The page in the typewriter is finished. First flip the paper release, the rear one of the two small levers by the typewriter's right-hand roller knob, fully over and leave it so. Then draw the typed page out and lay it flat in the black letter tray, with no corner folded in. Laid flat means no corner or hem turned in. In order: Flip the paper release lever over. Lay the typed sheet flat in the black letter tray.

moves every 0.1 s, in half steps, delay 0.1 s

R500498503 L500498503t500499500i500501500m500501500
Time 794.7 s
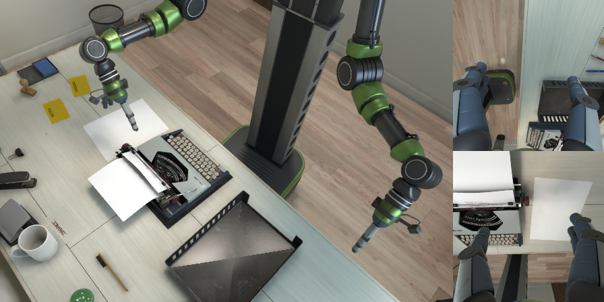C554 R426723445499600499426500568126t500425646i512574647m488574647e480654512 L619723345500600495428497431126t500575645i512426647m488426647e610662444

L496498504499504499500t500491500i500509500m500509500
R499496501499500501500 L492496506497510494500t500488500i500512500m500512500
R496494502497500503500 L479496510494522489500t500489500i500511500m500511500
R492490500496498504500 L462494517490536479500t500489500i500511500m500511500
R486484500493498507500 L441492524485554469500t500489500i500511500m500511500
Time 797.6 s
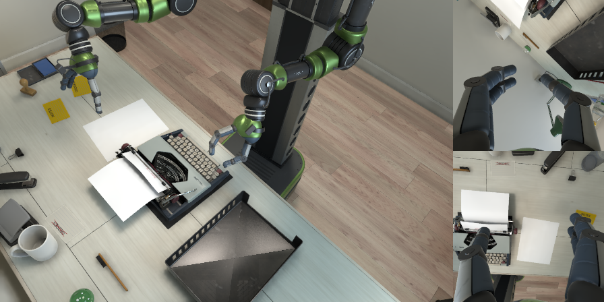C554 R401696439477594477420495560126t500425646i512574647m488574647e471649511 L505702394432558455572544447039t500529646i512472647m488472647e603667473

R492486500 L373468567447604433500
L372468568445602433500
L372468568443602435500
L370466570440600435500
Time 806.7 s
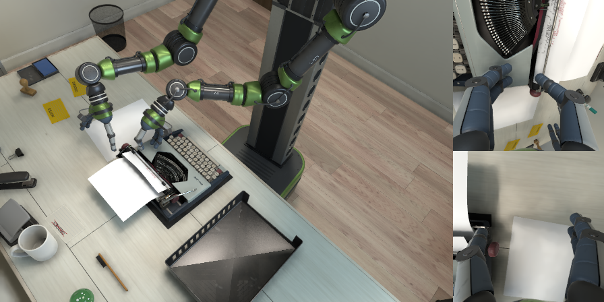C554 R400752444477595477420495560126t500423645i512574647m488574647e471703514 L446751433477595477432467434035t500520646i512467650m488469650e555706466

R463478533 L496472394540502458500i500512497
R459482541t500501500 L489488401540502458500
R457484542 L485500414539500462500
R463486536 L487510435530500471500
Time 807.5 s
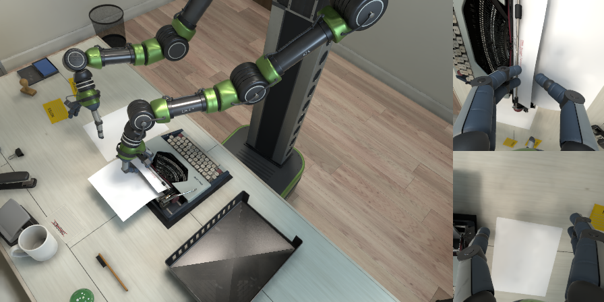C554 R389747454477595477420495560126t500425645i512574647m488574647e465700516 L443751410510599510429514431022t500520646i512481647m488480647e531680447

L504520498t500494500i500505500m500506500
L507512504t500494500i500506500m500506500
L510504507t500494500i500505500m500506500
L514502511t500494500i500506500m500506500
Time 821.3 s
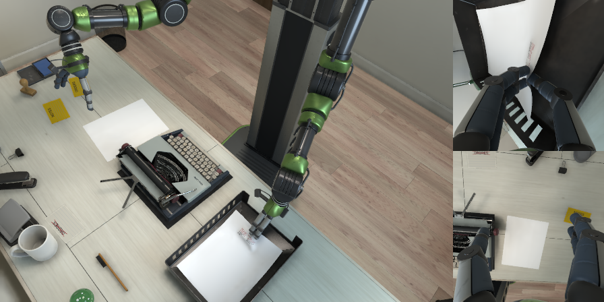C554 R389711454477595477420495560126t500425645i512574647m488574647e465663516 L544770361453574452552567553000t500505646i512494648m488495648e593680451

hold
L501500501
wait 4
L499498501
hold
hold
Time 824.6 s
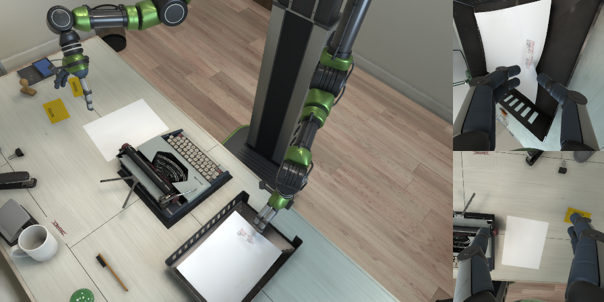C554 R388711454477595477420495560126t500425645i512574647m488574647e464663516 L548761365458580457555560558026t500523645i512479646m488479647e594681455

hold
hold
hold
hold
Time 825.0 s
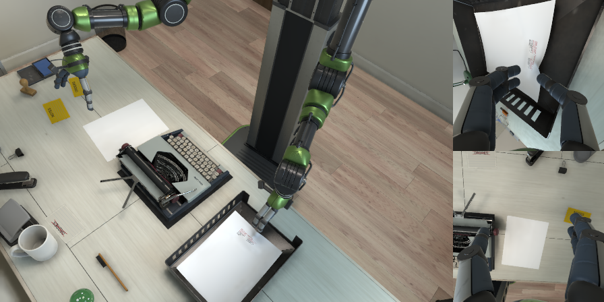C554 R389711454477595477420495560126t500425645i512574647m488574647e465663516 L547760365459581458556559558026t500523645i512479646m488479647e594681454

L490508490506500497500
L480518478510500493500
L465532464514500488500
L461542457517500485500
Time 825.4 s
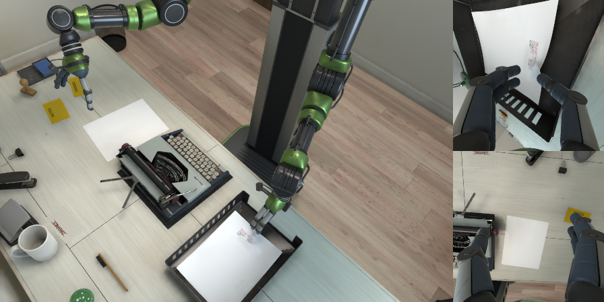C554 R389711454477595477420495560126t500425645i512574647m488574647e464663516 L544763361462584462559554561026t500523645i512479646m488479647e591679448

L465544464512500487500
L477540478510500490500
L490536490
L499532499
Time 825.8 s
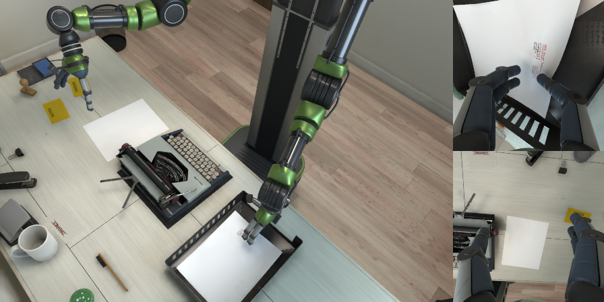C554 R388711454477595477420495560126t500425645i512574647m488574647e465663516 L540770357467588466561547563026t500523645i512479646m488479647e583672434

L501526501
L501520501
hold
hold
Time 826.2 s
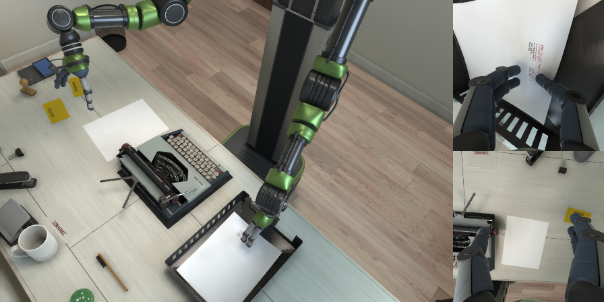C554 R389711454477595477420495560126t500425645i512574647m488574647e465663516 L540773357467588466561547564023t500519644i512479646m488479647e581670430

L501506501t500504502
L501506501t500505502
R503498500 Lt500506503
Lt500507503
Lt500508503
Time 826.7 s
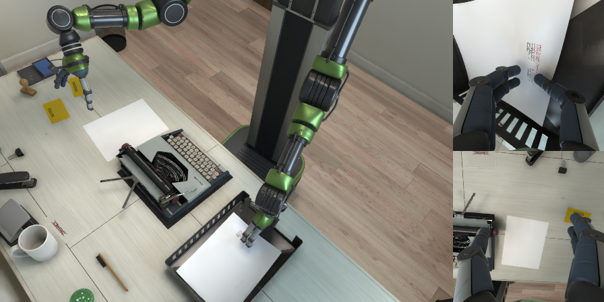C554 R389711454477595477420495560126t500425645i512574647m488574647e465663516 L540773357467588467561547564022t500518644i512479646m488479647e581670430

L499502499t500509503
L494500494t500510503
L490494490t500510503
L487486488t500514502i500496500m500496500
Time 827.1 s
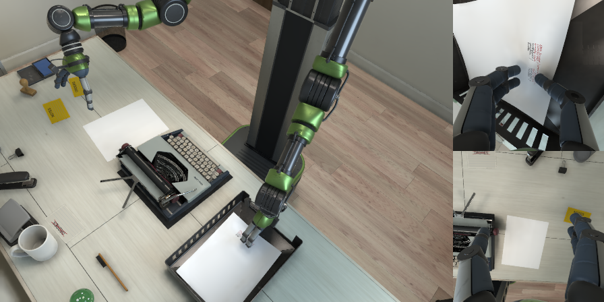C554 R389711454477595477420495560126t500425645i512574647m488574647e465663516 L539773357468588467561547564024t500520645i512479646m488479647e580669429

L486474486t500523501i500488501m500488500
L487460488t500524500i500487501m500487500
L493442493t500520498i500490500
L499426499t500505499
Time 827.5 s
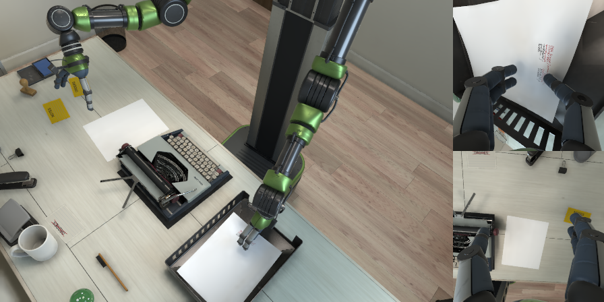C554 R389711454477595477420495560126t500425645i512574647m488574647e465663516 L537769354468589467561547564056t500542647i512469647m488469647e580669430

L506404506497502503500t500493500
L512386511496502504500t500489500
L516374515493500507500t500491500
L517374517493500507500
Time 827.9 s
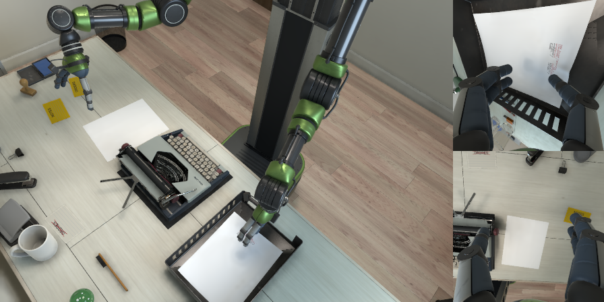C554 R389711454477595477420495560126t500425645i512574647m488574647e465663516 L538754355466588466561548563056t500539646i512466646m488466647e585675439

L515390517493500507500
L514414514
L510446510
hold
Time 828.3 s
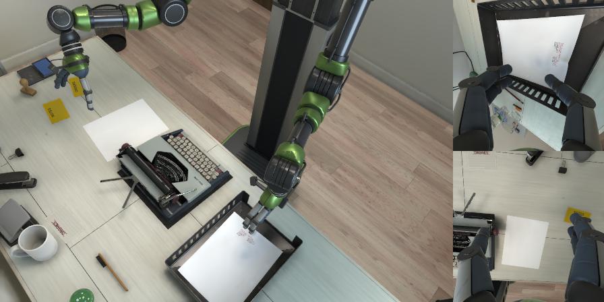C554 R389711454477595477420495560126t500425645i512574647m488574647e465663516 L540737357463585463559552561053t500536646i512466646m488466647e588678445

hold
hold
hold
hold
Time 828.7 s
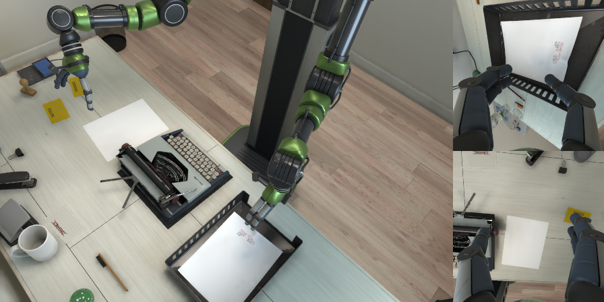C554 R389711454477595477420495560126t500425645i512574647m488574647e465663516 L540735357463585463559552561053t500536646i512466646m488466647e589678445

hold
hold
hold
hold
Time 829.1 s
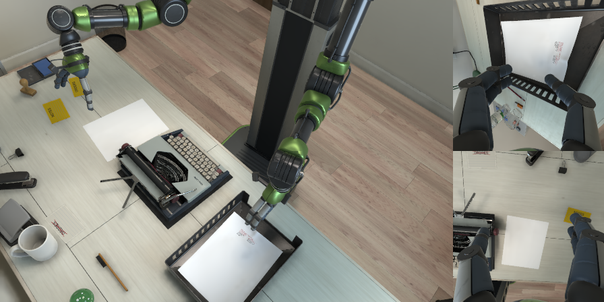C554 R389711454477595477420495560126t500425645i512574647m488574647e465663516 L540735357463585463559553561053t500536646i512466646m488466647e589678445

hold
hold
hold
hold
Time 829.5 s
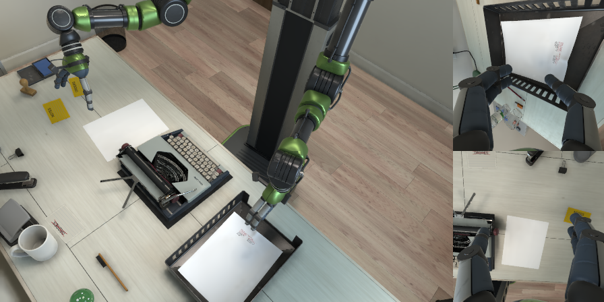C554 R389711454477595477420495560126t500425645i512574647m488574647e465663516 L540735357463585463559552561053t500536646i512466646m488466647e589678445

done
